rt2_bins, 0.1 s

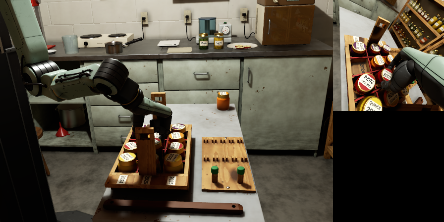R 555 1 98, 0 0 -100, 45 89 0, 27, tips 20 24 149, 20 87 150, 8 54 75, -13 52 67. Base. Camera 952 -715 531, -40 83 -38, 91 42 -5

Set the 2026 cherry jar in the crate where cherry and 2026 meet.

0 127 128 125 128 128 128 226 128 122 129 127 134 129 128 128 128 128 128 128 128 128 128
